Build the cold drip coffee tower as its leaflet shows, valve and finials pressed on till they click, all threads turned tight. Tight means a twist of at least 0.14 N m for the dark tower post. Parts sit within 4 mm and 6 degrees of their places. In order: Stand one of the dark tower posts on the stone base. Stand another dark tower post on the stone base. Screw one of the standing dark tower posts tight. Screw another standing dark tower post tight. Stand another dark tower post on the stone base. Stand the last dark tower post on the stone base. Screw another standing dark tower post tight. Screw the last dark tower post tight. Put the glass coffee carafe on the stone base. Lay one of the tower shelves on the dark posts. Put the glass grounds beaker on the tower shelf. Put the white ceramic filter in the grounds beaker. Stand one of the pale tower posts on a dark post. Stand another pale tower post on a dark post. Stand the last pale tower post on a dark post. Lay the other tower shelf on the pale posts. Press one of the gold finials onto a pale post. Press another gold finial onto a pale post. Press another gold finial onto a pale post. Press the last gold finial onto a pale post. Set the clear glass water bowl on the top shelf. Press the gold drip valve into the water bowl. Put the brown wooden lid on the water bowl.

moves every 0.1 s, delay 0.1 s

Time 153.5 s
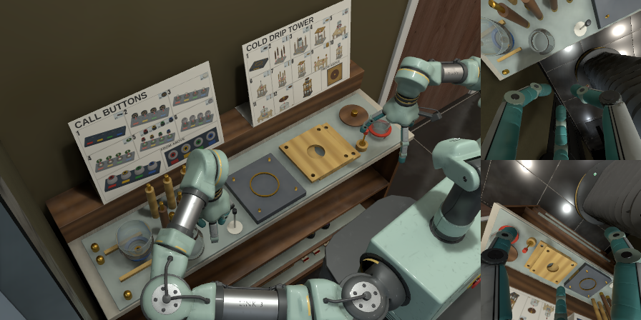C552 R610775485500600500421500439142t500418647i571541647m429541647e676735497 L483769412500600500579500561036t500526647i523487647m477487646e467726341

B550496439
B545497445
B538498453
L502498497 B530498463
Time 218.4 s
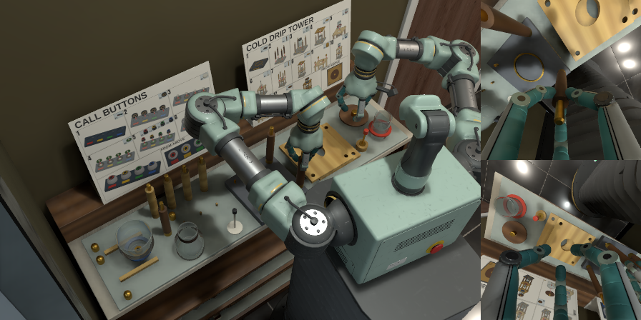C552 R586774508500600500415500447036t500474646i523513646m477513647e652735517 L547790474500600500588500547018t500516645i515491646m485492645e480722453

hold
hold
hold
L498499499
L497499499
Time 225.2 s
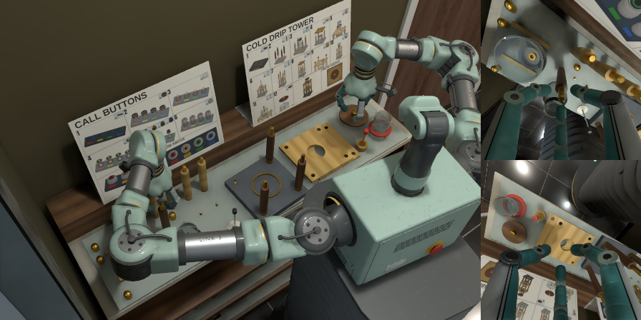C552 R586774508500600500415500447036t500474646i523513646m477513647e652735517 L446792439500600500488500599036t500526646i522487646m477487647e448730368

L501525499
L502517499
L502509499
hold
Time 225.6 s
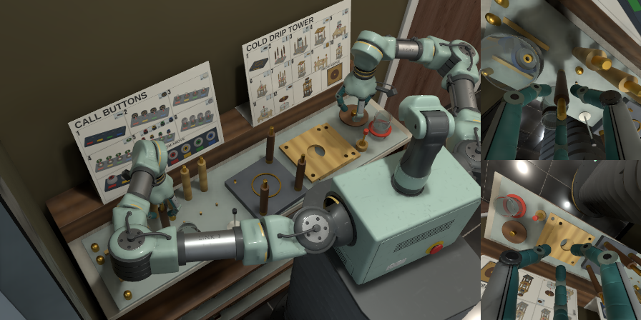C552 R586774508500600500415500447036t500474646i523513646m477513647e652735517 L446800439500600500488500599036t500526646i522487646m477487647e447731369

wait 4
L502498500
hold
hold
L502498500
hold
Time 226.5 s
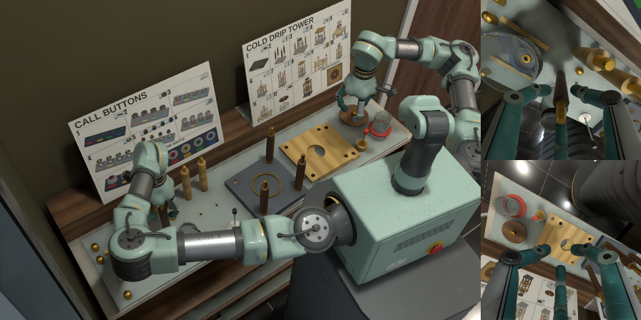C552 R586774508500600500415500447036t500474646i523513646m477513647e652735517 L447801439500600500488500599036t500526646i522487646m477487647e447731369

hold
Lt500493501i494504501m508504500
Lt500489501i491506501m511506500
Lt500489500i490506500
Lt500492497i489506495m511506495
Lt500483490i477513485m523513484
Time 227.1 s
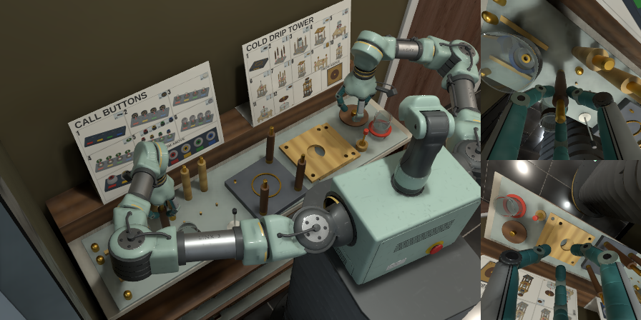C552 R586774508500600500415500447036t500474646i523513646m477513647e652735517 L447801439500600500488500599021t500518648i517490648m484491648e447731369

Lt500476485i469518476m532518475
Lt500477486i472516478m529516478
Lt500475485i469518476m531518476
R498498496500488500500 L502490500500499500500t500474484i467519474m532519474
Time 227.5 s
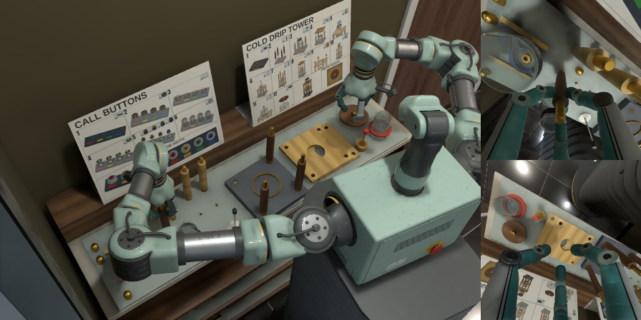C552 R586774508500600500415500447036t500474646i523513646m477513647e652735517 L447801439500600500488500599018t500517646i515491647m485492646e447731369

R492498492500466500500 L503477500500498500500t500473483i466519472m533520472
R487497487500445500500 L512466508500488500500m534520472
R484497484500432500500 L525460519500473501500
R483496483500428501500 L540465532500458501500
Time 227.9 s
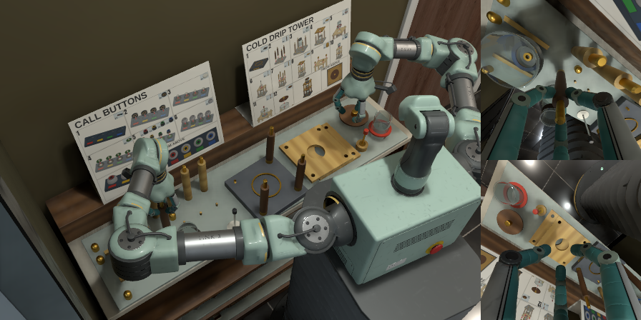C552 R583774506501600500433500426036t500474646i523513646m477513647e650733518 L447796439500600500485500599018t500516646i515491646m485492646e448730369

R483497483500429501500e481486501 L550475540500447500500e497493549
R484497484500430500500e480487500 L555486544500441500500e497505558
R484497484500432500500 L557492545500438500500e500511563
R483497484500432500500 L558495546501436500500
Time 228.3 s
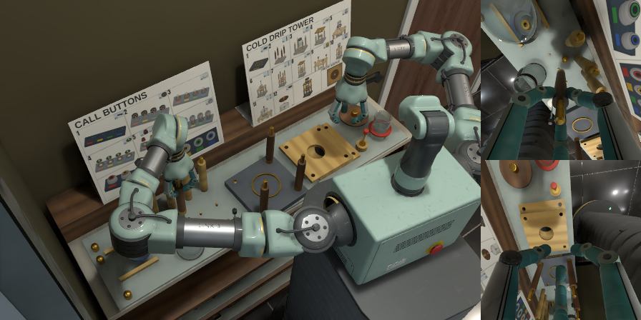C552 R578773501500600500505500400036t500474646i523513646m477513647e644728518 L461787451499600500438500579018t500516646i515491646m485492646e447727382

R483497484500431500500 L559494546501435500500
R484497483499430500500 L560494547501435499500
R484496483500428500500 L560495547501434499500
R483496483499427500500 L558499546501437499500
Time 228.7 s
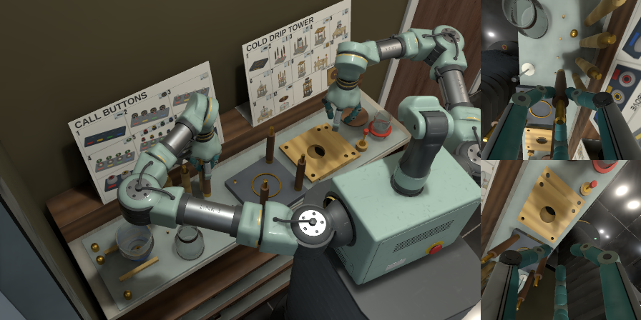C552 R572773496501600500572500431036t500474646i523513646m477513647e638722518 L479786466499600500402499520018t500516646i515491646m485492646e448729403

R482496483500426501500 L548507538500447500500
R482497483499426501500 L535513527500462500500
R482497482500426501500 L520512515500477500500
R482497482500425500500 L510507506
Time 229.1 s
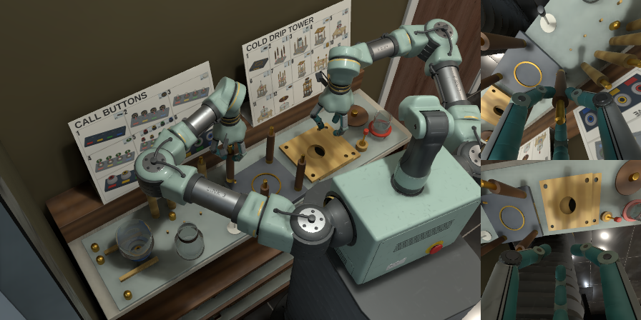C552 R566772491500600500600500505036t500474646i523513646m477513647e631716516 L495788479499600499408499461018t500516646i515491646m485492646e455734422

R481496482500425500500
R481497482500425500500
R482497483500426500500e477491494 L501498499501500500500
R482498483500425501500
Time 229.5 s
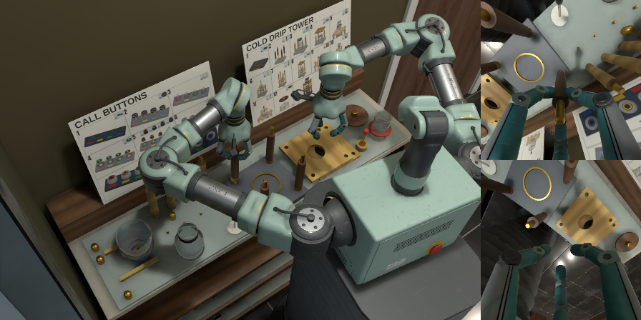C552 R560771485501600500564500577036t500474646i523513646m477513647e624711514 L497790480500600499412499452018t500516646i515491646m485492646e456736424

R482499483500425500500
R482500482499425500500
R482501482500425500500 Li466520471m534520471
R482502483500426500500
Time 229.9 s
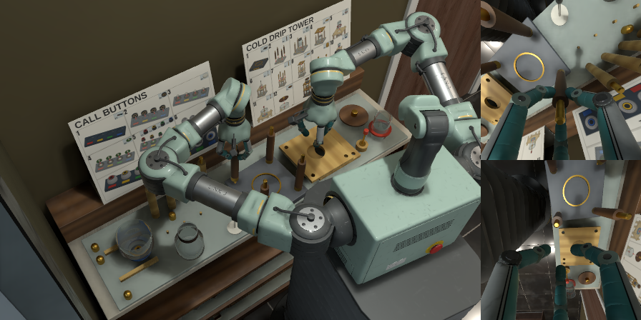C552 R553771480500600500487500599036t500474646i523513646m477513647e616708511 L497790480500600500412500452018t500516646i515491646m485492646e456736424

R484506484500430501500
R486510486500438500500
R491509490500457500500
R495505494500476500500
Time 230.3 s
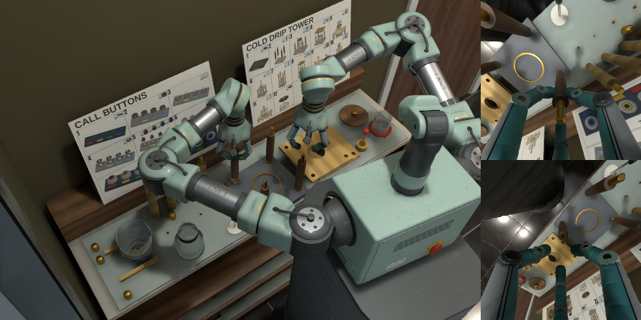C552 R548773475500600500421500562036t500474646i523513646m477513647e609705508 L497790480500600500412500452018t500516646i515491646m485492646e455736424

hold
hold
hold
hold
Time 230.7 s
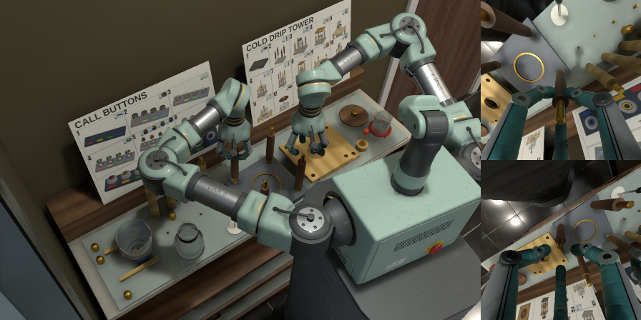C552 R546775474500600500410500544036t500474646i523513646m477513647e606706508 L497790480500600500412500452018t500516646i515491646m485492646e456736424

R502508499 L502501500
R502517499 L502504501
R502526499 L503507501
R502528499 L502508501
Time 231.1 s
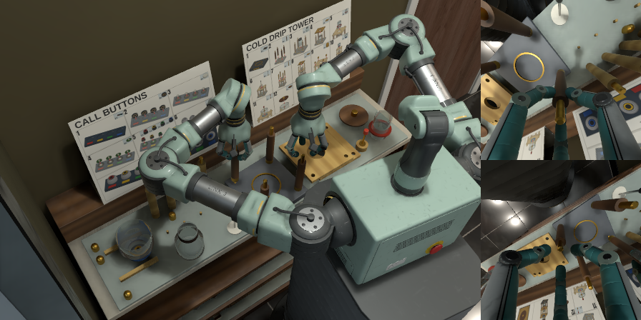C552 R546778474500600500410500544036t500474646i523513646m477513647e606707508 L497791481500600500412500452018t500516646i515491646m485492646e456736424

R502529498 L502508500
R502529498 L501507499
R502529499e496525505
R501526500
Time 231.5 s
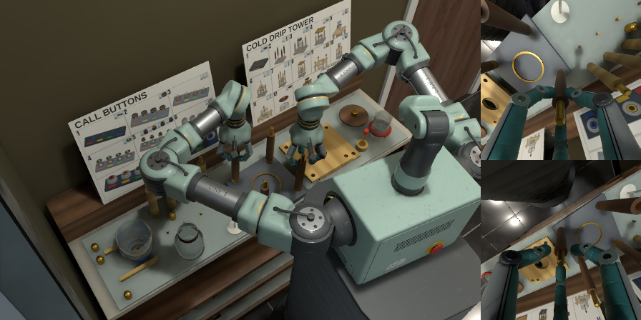C552 R546787473500600500410500544036t500474646i523513646m477513647e604713509 L498792481500600501412500452018t500516646i515491646m485492646e456737425

R501518500 L501506499
R500509500
hold
R501500499
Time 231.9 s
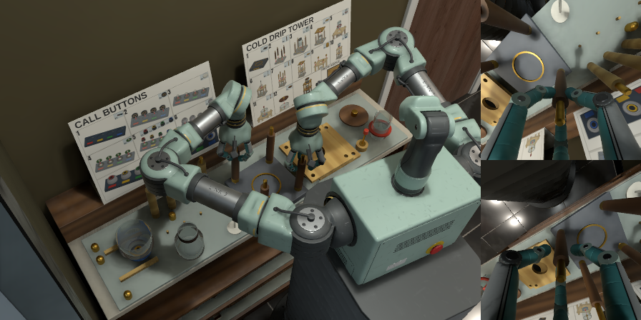C552 R546793473500600500410500544036t500474646i523513646m477513647e604719511 L498793481500600501412500452018t500516645i515491646m485492646e456737425

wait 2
R501499500 L501498498
L501490498
L501489498
L501490499
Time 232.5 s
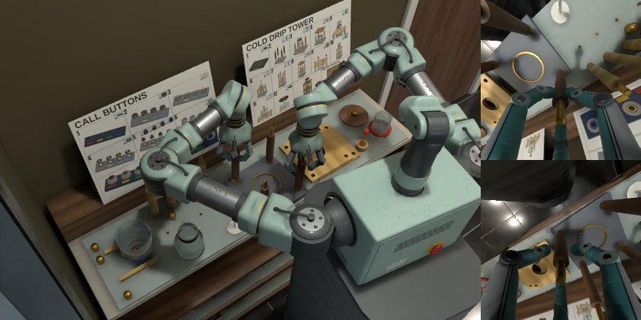C552 R546794473500600500410500544036t500474646i523513646m477513647e604719511 L498792481500600500412500452018t500516646i515491646m485492646e456737425

hold
hold
hold
hold
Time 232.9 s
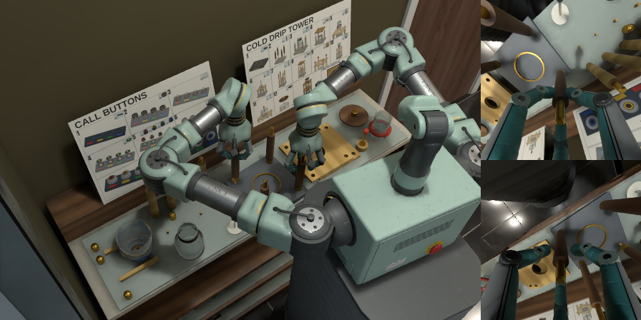C552 R546794473500600500410500544036t500474646i523513646m477513647e604719511 L498790481500600500412500452018t500516646i515491646m485492646e456736425

L501500500
L501502499
L501504499
L501504499
L501504499
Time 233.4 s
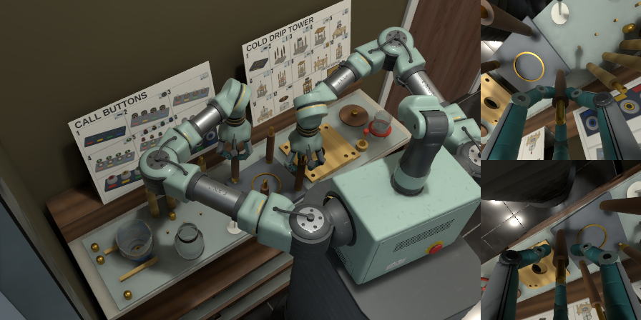C552 R546794473500600500410500544036t500474646i523513646m477513647e604719511 L497791481500600500412500452018t500516646i515491646m485492646e456736425

L501504499
L501505499i467521472m535519471
L502505499
hold
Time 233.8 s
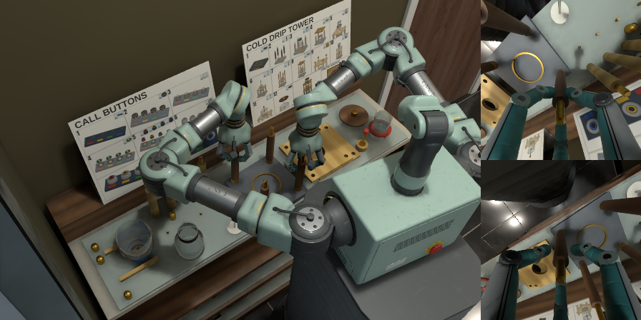C552 R546794473500600500410500544036t500474646i523513646m477513647e604719511 L497793481500600500412500452018t500516646i515491646m485492646e456738424

L502501500
L502499500
hold
hold
Rt500507500i493496500m507496500 L501499500500524500500
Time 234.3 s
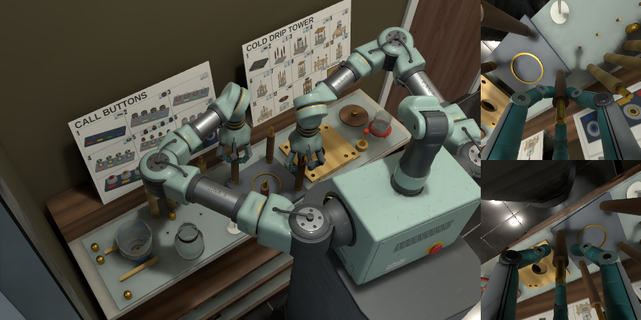C552 R546794473500600500410500544036t500474646i523513646m477513647e604719511 L497794481500600500412500452018t500517646i516492646m486492646e456738424

Rt500511500i490494500m510494500 L501499499500548500500
Rt500511500i490494500m510494500 L501500499500568500500
Rt500502499i496498498m505498498 L501499499500575500500
Rt500509494i487492491m515492490 L501499499500577500500
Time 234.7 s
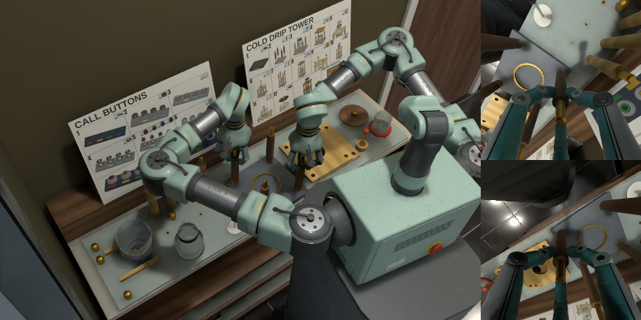C552 R546794473500600500410500544021t500482647i516509647m483509648e604719511 L497794481500600500401500489018t500517646i516492646m486492646e456736424

R501500499500504500500t500517489i477487483m524486482 L501500499500578500500
R501499499500524501500t500520489i474486482m526485481 L501500500500578500500
R501498499500547501500i474486482m526485481 L501500500500578500500
R501498499500565501500t500519489 L501499500500578500500
